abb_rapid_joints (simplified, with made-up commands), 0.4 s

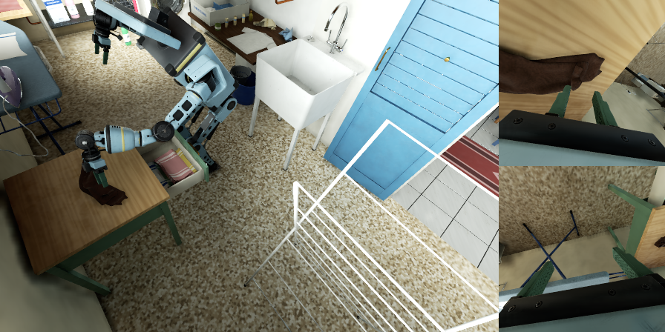R joints 117 76 -52 140 91 -100 62, 406 -316 962, 41 0 -91, 0 100 0, 110. L joints 102 21 -44 54 20 -102 25, 712 372 801, 16 45 -88, -26 88 40, 41. Torso joints 292. Base. Camera 640 1185 1806, -43 -40 -81, -77 63 10
T_ROB_R: MoveAbsJ [117.1,75.8,-52.1,140.1,90.7,-100.0,61.9], v10, fine, tool0;
T_ROB_R: g_MoveTo 110.0;
T_ROB_L: MoveAbsJ [101.7,21.2,-43.8,54.1,20.3,-102.2,24.8], v10, fine, tool0;
T_ROB_L: g_MoveTo 41.5;
Set_torso [291.7];
Set_base [0.0,0.0,0.0];

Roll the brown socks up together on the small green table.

T_ROB_R: MoveAbsJ [117.1,75.8,-52.1,140.0,90.8,-100.1,61.9], v10, fine, tool0;
T_ROB_L: MoveAbsJ [98.7,26.5,-36.7,59.4,30.1,-98.9,24.8], v80, fine, tool0;
T_ROB_L: g_MoveTo 45.4;
